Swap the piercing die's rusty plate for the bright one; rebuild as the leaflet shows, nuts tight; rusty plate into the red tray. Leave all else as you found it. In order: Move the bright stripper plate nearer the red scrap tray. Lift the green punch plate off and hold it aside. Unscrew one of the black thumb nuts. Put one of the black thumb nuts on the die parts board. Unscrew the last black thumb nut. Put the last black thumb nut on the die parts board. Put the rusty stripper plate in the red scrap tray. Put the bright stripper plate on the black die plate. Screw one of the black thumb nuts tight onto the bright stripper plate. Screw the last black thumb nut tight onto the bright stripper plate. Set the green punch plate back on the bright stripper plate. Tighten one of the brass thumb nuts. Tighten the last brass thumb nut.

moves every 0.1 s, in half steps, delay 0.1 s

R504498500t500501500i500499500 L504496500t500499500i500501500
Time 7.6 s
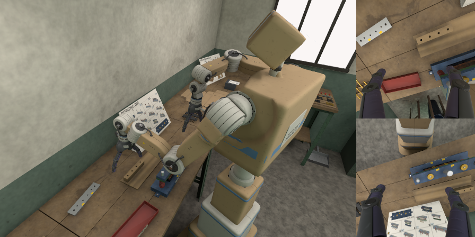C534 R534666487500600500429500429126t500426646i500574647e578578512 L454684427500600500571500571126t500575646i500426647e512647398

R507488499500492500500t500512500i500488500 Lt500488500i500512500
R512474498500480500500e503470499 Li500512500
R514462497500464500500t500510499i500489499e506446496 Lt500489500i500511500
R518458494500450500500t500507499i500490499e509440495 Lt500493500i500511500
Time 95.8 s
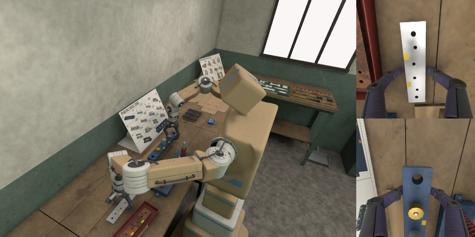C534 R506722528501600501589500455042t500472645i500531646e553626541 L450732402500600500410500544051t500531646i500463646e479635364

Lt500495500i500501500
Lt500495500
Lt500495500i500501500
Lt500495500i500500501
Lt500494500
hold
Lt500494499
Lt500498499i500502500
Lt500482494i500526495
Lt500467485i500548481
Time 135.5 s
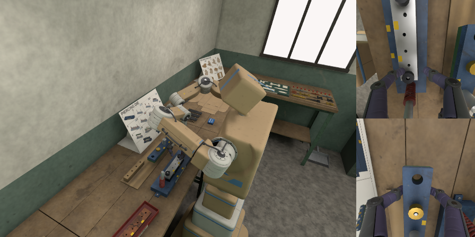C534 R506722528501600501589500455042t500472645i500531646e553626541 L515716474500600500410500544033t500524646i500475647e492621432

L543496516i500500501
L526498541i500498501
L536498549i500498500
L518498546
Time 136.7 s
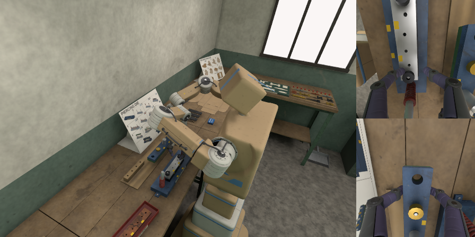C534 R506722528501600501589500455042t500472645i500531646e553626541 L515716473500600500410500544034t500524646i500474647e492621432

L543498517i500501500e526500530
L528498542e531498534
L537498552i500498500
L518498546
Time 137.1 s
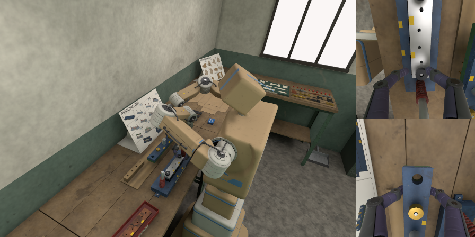C534 R506722528501600501590500455042t500472645i500531646e553626541 L523716477499600500410499543038t500532647i500477647e498621439

Rt500540481 L468498541t500491499i500499500
L442496520t500497499
L461498480t500499500
L475498455t500501500
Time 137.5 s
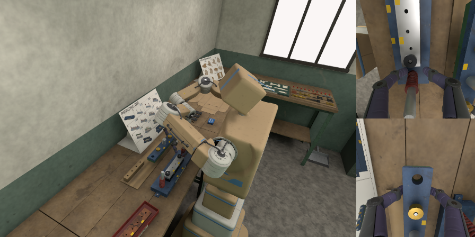C534 R506722528501600501590500455042t500472645i500531646e553626541 L517716483500600500410500544032t500523646i500475647e497622438

L469498444
L487498447i500510498
L534498453i500512498
L561498477i500505499
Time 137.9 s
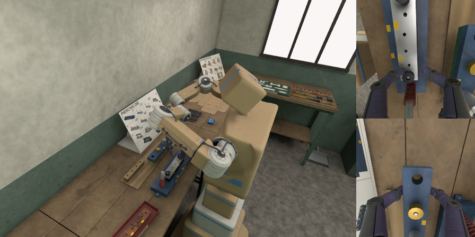C534 R506722528501600501589500455042t500472645i500531646e553626541 L517716472500600500410500544032t500524646i500476646e492621432

L543498517i500501500
L526498541i500499500
L536498549
L520498547t500493499
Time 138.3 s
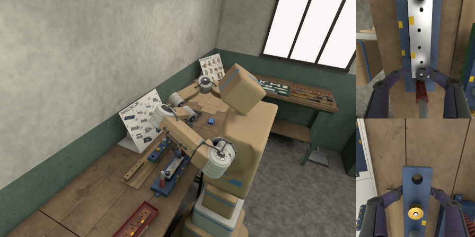C534 R506722528501600501590500455042t500472645i500531646e553626541 L524716478499600500410500543038t500531647i500477646e498622439

L469498544t500491498e513498512
L443496518t500496499
L459496479t500500501
L475498455t500501501
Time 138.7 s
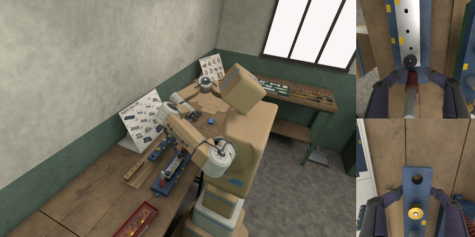C534 R506722528501600501590500455042t500472645i500531646e553626540 L517716483501600500410500544033t500523646i500474647e497621438

L468500446i500502500
L485498446t500501500i500509499
L534498453i500512499
L558498479i500505499
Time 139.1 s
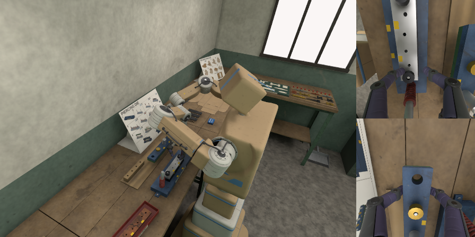C534 R506722528501600501589500455042t500472645i500531646e553626541 L515716473500600500410500544034t500524646i500474647e492621432

L543498516i500501500
L528498542i500499500
L536498549t500497499
L519498544t500492498i500499500
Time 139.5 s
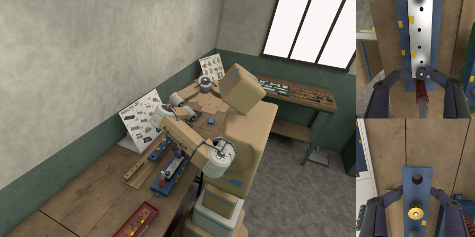C534 R506722528501600501590500455042t500472645i500531646e553626541 L523716477499600500410499543038t500531648i500477647e498622439

L468498541t500491498
L442496520t500497499
L461496480
L490498461t500501501
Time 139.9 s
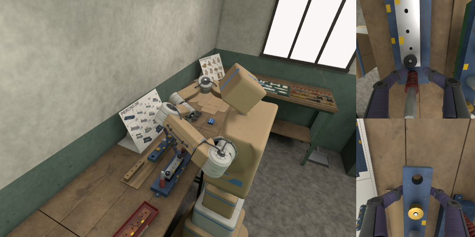C534 R506722528501600501590500455042t500472645i500531646e553626540 L517716483500600500410500544031t500523645i500476647e497622439

L510500461e490494487
L514498476i500506499
L511498489500500500500i500505499
Li500502500
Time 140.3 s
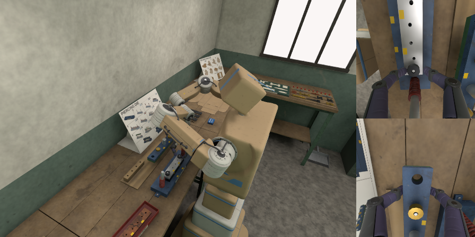C534 R506722528501600501589500455042t500472645i500531646e553626541 L519716478500600500410500544032t500524646i500475647e496621437

hold
L503496499i500499500
L498496514
L490496541
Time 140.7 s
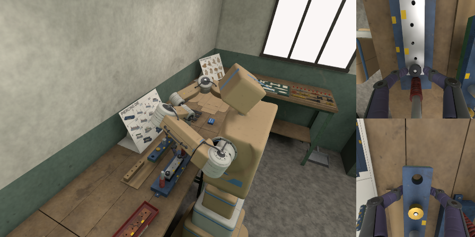C534 R506722528501600501590500455042t500472645i500531646e553626541 L519716480500600500410500544033t500524646i500475647e496621437

L486498533
L489498491i500503500
L485498457i500503499
L468498446i500504499
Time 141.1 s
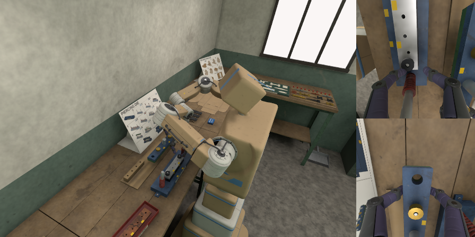C534 R506722528500600500590500455042t500472645i500531646e553626540 L517716480500600500410500544039t500524646i500469648e496621437

L484498448i500510498
L536498454i500512498
L561498477i500505499
L543496516i500500501
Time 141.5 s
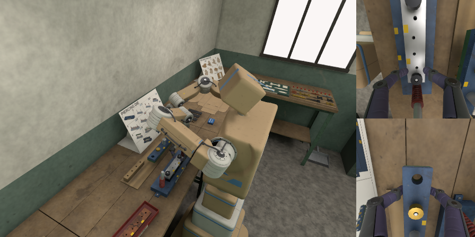C534 R506722528501600501590500455042t500472645i500531646e553626541 L521716472499600500410499543031t500525647i500478646e493621434

L526498541i500498501
L535498551t500498499
L519498549t500493498i500499500
L469496544t500491498
